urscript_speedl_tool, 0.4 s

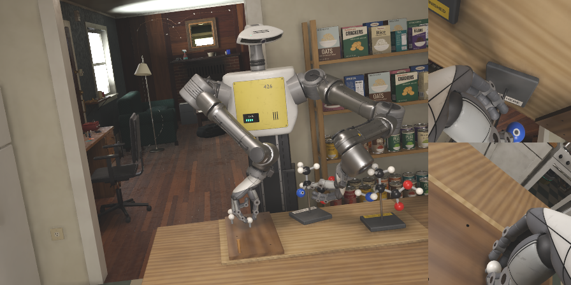R 50 591 1605, 11 99 0, -99 11 -1, 15, tips 16 32 134, 26 63 135, 7 63 135, -11 43 71. L 280 523 1601, -81 19 55, -46 -78 -41, 27, tips 15 -29 134, 25 -72 135, 7 -72 135, -11 -44 72. Base. Camera 648, -2 19 98, 99 12 0

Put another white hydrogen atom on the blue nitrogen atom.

speedl(in_tool([0.001, -0.002, -0.019, 0.00, 0.00, 0.00]), a=5) # right
rq_move(255) # right
set_thumb([0.001, 0.007, -0.002]) # right
set_index([-0.003, -0.003, -0.002]) # right
set_middle([0.001, -0.005, 0.000]) # right
set_ring([0.000, 0.000, -0.010]) # right
speedl(in_tool([0.000, 0.000, 0.000, 0.00, 0.00, 0.00]), a=5) # left
rq_move(188) # left
set_thumb([0.000, 0.000, 0.000]) # left
set_index([0.000, 0.000, 0.000]) # left
set_middle([0.000, 0.000, 0.000]) # left
set_ring([0.000, 0.000, 0.000]) # left
set_base([0.000, 0.000, 0.000])
